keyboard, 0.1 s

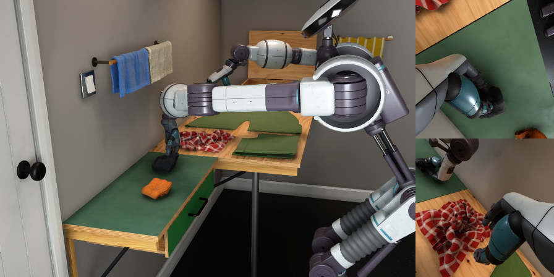R 42 510 2198, 1 100 0, -99 1 -16, 60, tips 21 17 153, 30 98 154, 6 98 154. L -175 662 1816, -14 44 -89, -7 -90 -43, 18, tips 21 -39 153, 30 -78 155, 6 -77 155. Base. Camera 1491, -1 31 95, 100 2 0

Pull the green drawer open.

R> x1 L> d1 w3 x1
